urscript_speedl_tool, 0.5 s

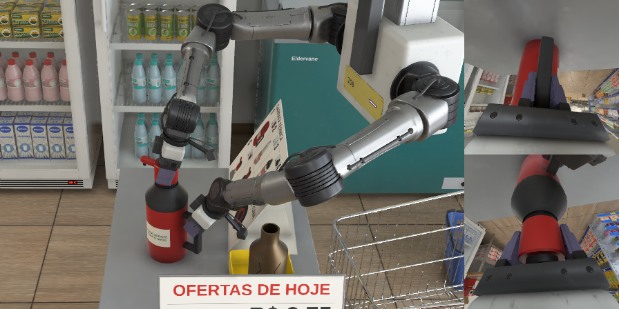R -137 1016 1471, -27 96 -1, 7 0 -100, 61. L -57 1157 1427, -48 83 28, -51 0 -86, 22. Base. Camera 1281, 2 54 84, 100 -4 0

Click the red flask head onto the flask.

speedl(in_tool([0.002, 0.000, 0.003, 0.00, 0.01, 0.00]), a=5) # right
rq_move(117) # right
speedl(in_tool([0.000, 0.000, 0.000, 0.00, 0.00, 0.00]), a=5) # left
rq_move(255) # left
set_base([0.000, 0.000, 0.000])
